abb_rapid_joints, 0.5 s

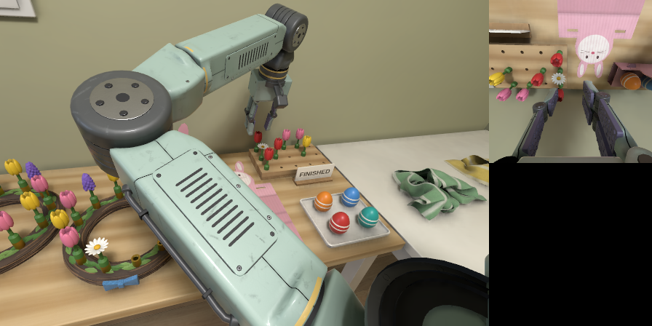R joints -8 109 77 94 82 93 124, 649 -371 157, 22 -14 -97, 55 84 1, 41. Torso joints 552. Camera 311 132 455, 49 -66 -58, -77 -64 8
MoveAbsJ [-8.1,108.9,76.9,94.5,82.4,92.9,124.3], vmax, fine, tool0;
g_MoveTo 40.7;
Set_torso [552.4];

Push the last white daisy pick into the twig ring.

MoveAbsJ [-4.1,107.0,80.0,93.0,84.8,90.4,123.2], vmax, fine, tool0;
